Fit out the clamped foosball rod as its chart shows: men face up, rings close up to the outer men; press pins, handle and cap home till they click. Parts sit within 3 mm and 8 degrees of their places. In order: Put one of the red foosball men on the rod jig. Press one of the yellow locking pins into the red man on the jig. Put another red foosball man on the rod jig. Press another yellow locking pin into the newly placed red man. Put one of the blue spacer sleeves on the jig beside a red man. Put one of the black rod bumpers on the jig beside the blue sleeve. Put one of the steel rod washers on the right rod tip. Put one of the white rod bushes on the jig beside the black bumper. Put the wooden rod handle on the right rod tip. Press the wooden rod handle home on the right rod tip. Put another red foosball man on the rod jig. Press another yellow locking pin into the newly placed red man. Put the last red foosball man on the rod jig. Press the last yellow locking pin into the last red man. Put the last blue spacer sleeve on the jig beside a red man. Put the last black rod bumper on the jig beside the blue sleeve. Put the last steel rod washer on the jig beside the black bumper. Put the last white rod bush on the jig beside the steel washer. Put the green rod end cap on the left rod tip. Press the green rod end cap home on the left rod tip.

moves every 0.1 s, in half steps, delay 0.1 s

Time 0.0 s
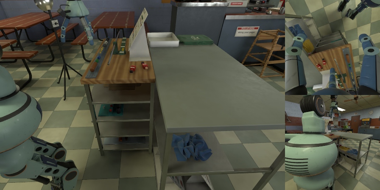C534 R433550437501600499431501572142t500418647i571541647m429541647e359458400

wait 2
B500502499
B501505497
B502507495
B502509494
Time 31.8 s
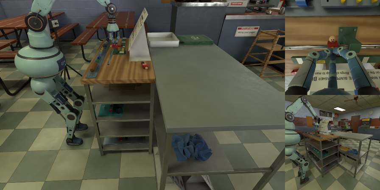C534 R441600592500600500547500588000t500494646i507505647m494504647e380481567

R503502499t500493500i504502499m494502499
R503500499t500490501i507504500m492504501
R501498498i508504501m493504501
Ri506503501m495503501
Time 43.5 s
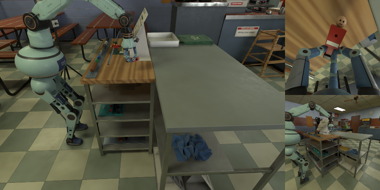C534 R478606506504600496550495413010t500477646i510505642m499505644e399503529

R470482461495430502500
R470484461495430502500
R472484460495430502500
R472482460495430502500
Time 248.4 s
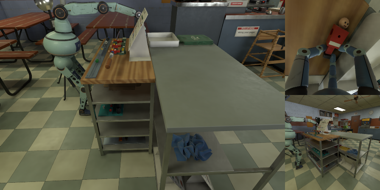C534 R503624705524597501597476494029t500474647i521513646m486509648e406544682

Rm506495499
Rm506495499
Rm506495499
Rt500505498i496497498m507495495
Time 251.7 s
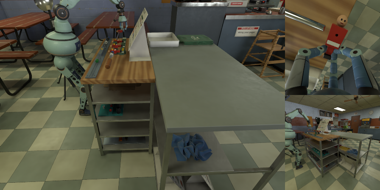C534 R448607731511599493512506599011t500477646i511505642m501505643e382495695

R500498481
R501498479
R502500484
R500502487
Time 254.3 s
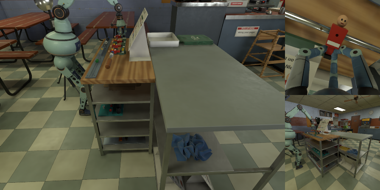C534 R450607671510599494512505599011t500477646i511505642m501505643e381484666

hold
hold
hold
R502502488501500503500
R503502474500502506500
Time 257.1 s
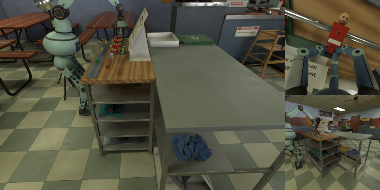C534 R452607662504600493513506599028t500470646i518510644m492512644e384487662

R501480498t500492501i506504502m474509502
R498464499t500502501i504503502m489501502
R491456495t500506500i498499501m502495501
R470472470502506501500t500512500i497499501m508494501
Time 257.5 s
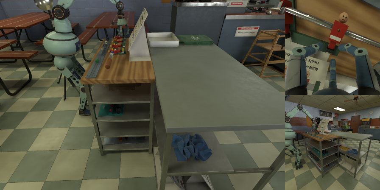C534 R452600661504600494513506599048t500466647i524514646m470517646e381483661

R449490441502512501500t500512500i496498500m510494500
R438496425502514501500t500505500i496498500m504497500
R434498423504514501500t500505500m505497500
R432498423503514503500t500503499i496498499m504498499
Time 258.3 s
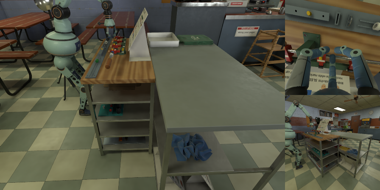C534 R424599629502600498533501594014t500483645i511507643m487507643e366472648

R442532426502516501500t500496502i507504503m494503503
R448542432501516503500t500494503i509505504
R454548439501512503500m495503502
R466542452501510503500
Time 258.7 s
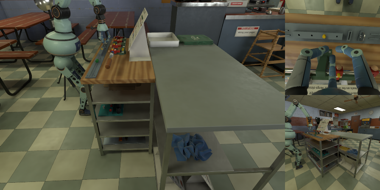C534 R412608614501600500543499590024t500480647i517510646m482510646e367474639

R479530469499508502500
R488516485
hold
hold
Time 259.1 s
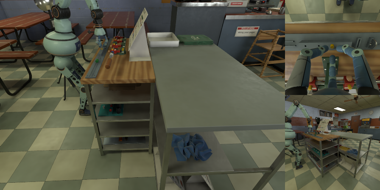C534 R409612610500600500547500589025t500479647i518510646m482510646e368476636

hold
hold
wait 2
R500514500
R499528497
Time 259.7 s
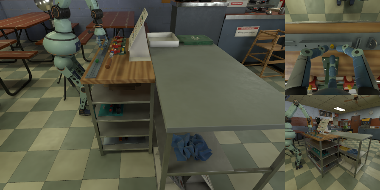C534 R409612610500600500546500589025t500479647i518510646m482510646e369477635

R499532497
R500524500
R499512502
R500504500
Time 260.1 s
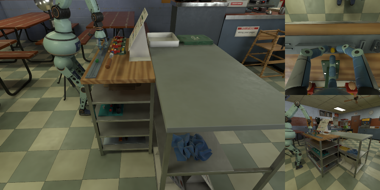C534 R409618610500600500546500589025t500479647i518510646m482510646e372480634

Rt500505500i496498500m503498500
hold
Rm504498500
Rt500505500i496498500m504498500
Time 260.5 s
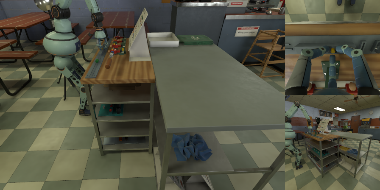C534 R409618609500600500546500589019t500483646i515509646m484509646e372480634

Ri496498500m504498500
Rt500504500i496498500m504498500
Rt500504500i496498500m504497500
Rt500499500i501500500m504497500
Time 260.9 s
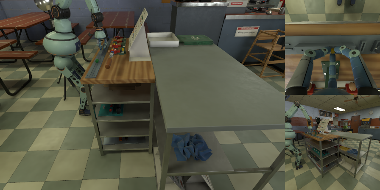C534 R409618609500600500546500589011t500487646i512507647m488507647e372480634

Rt500501499i498499499m502499499
Rt500505497i493496496m506497496
Rt500509496i489494494m510494493
Rt500510496i488493494m512493493
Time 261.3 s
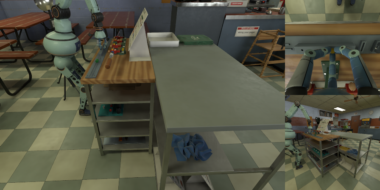C534 R409618610500600500546500589009t500488646i511507646m489506646e372480634

Ri489493494m512493493
Rt500508496
hold
hold
R502478505
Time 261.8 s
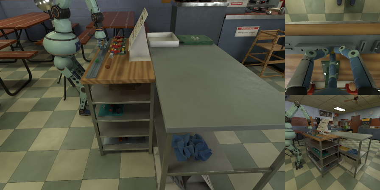C534 R409618609500600500546500589008t500489646i510506646m489506646e372480634

R508452513
R522444540
R538450567
R546454578
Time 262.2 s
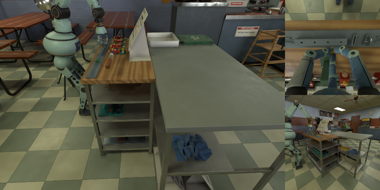C534 R414607618500600500547500588007t500489646i511506646m490506646e367474641

R547454581
R546456580
R547456583
R547462583
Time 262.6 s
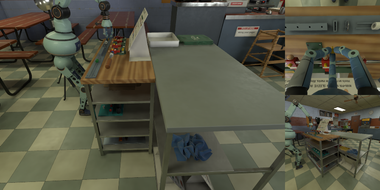C534 R424597636500600499547501588007t500489646i511506646m490506646e365471650

R549470581
R549484581
R546496578
R537504562
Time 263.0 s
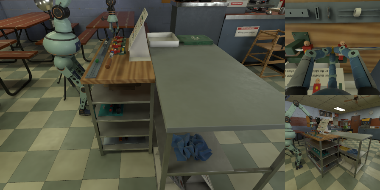C534 R434593652500600499547501588007t500489646i511506646m490506646e367472655

R525506543
R512506521
hold
hold
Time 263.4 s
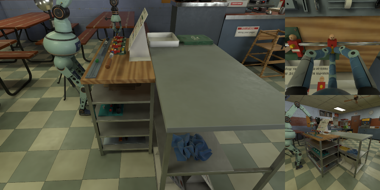C534 R438594660500600500547500588007t500489646i511506646m490506646e371475659

hold
hold
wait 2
R501508496504500499500
R502516494507500498500
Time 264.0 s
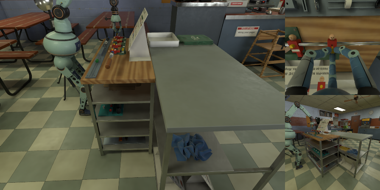C534 R438594660500600500547499588007t500489646i511506646m490506646e372475659

R501518496
R500518500
R500518500502500501500
R500514500
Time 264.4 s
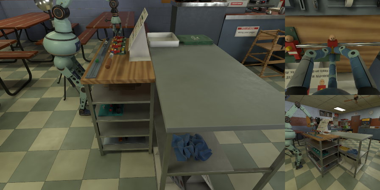C534 R439598659501600503547497588007t500489646i511506646m490506646e373476658

R498510499
hold
R500504500
hold
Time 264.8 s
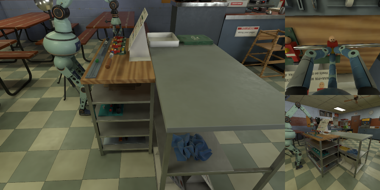C534 R438600659501600504547496588007t500489646i511506646m490506646e374477658

Ri488493493m512495493
hold
Rt500506497i491495495m509496495
Rt500502499i497498498m503498498
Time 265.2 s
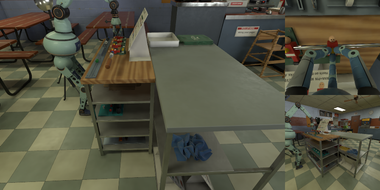C534 R439600659501600504547496588007t500489646i511506646m491506646e374477658

Rt500499500i501500500m499500500
Rt500497500i502501500m497501500
Ri502501500m498501500
hold
R500500500
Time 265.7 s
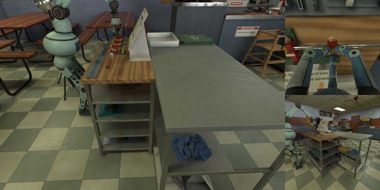C534 R439600659501600504547496588013t500486646i513508646m488507646e374477658

R500494500t500499500m499501500
R500490500m498501500
R500488500496500501500t500498501
R501486503493500502500t500503501i497498501m503498501
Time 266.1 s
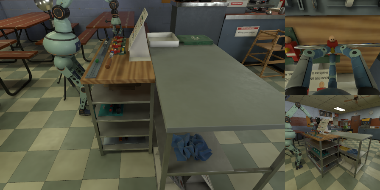C534 R438599659501600503547497588015t500485646i513508646m487508646e374477658

R501490503m503498501
R501494503t500505500i496498500m504498500
R500496500t500505500i495497500m505497500
R500498500498498499500t500505500i495497500m505497500
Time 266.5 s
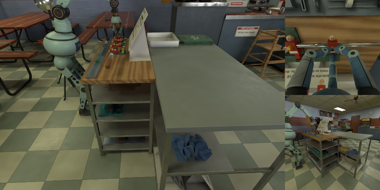C534 R439597659500600501547499588008t500489647i510506647m489506647e373476659

Rt500505500i495497500
R500504500500500500500i497498499m503498499
R500508500t500504498i494496497m506496497
R500512500t500505498
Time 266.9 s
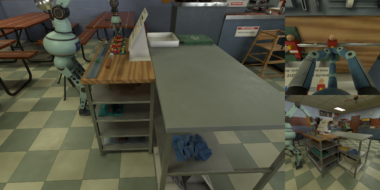C534 R439597659500600500546500589000t500493647i507504648m493504647e373476659

R500514500t500507496i490494494m510494494
R500518500t500510495i487492492m513493492
R500522500
R500524500
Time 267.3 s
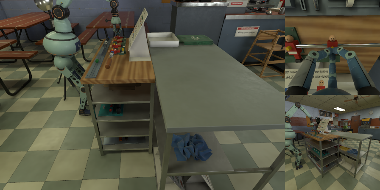C534 R438599659500600500546500589000t500493647i506504647m494504647e374477659

R500522500
R501520498
R503522499
hold
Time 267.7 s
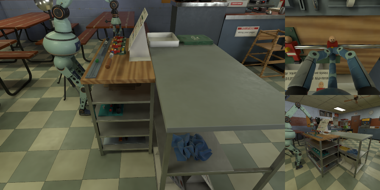C534 R438600659501600500546500589000t500494646i507504647m494504647e375477659

hold
R502512501t500507496i489494493m510494494
R502506501t500500498i496498497m503498497
R501502498t500493500i505503499m495503499
R501498498t500490500i508505500m492505500
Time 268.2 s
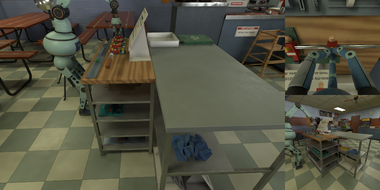C534 R438600659500600500546500589000t500493646i507503647m494504646e374477659

Rt500492501
hold
R500504500
R500510500
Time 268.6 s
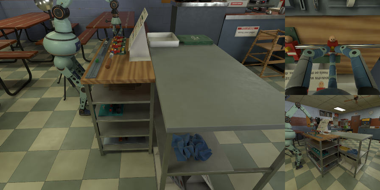C534 R439599659500600500546500589016t500484647i514508647m486508646e374477659

R500512500
R500510500
R500506500
hold
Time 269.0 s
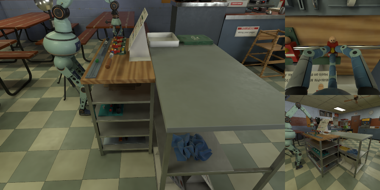C534 R439602659500600500546500589017t500484647i515508647m486508646e376478659

Rt500505500i496498500m504497500
hold
Rt500505500i495498500
Rt500499500i499500500m504498500
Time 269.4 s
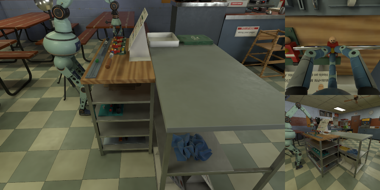C534 R438601659500600500546500589010t500487647i512507647m489506647e375478659

Rm504498500
Rt500502499i497498499m501499499
Rt500507498i493496497m505497497
Rt500510496i489494494m509495494
Rt500510495i488493493m511494493
R500498500
R499494502
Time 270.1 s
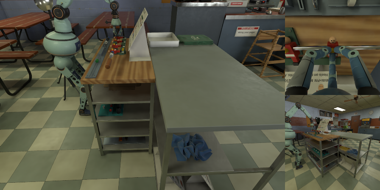C534 R439602659500600500546500589007t500488647i511507647m491505646e375478659

Rm510495494
hold
R500496500
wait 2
R500498500t500505498i494496497m505498497
Rt500501500i499500500m500500501
R500496500t500498500i502501500m498501500
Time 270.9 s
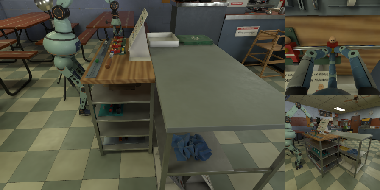C534 R439601659500600500546500589008t500488647i511507647m491505646e375478659

R500490500t500496500i504502500m496502500
R500476500t500492499i507504499m492505499
R495466507499502502500t500495500i504502500m495503501
R482482534499518502500t500486500i512507500m486508501
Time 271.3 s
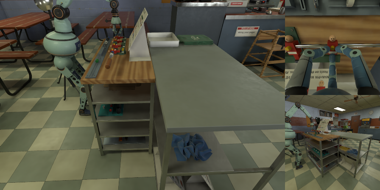C534 R438596660500600500547500588021t500481647i517510647m485509646e373476659

R466506564499534504500t500484500i514508500m485509501
R458518583500540506500
R456518586500542506500
R454520586498544506500i503501500
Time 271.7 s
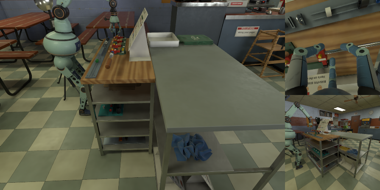C534 R430599676497600500570502572052t500466647i529518647m471517647e371475666

R455524584498544506500t500499500
R458526583499544504500
R458528583498544506500
R456530582498544506500
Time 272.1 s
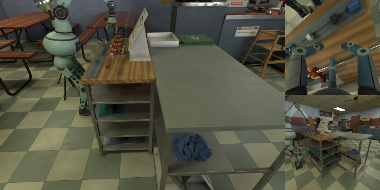C534 R420605695493600499589507544054t500465647i530517647m470517647e371476674

R458532581498544506500
R459534579498542506500
R464532572499538504500
R472524554499530504500
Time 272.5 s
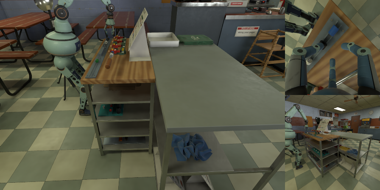C534 R411612712490599499598510514054t500465647i530517647m470517647e372480684

R480516537499520502500
R489510517500510500500
hold
R500500500
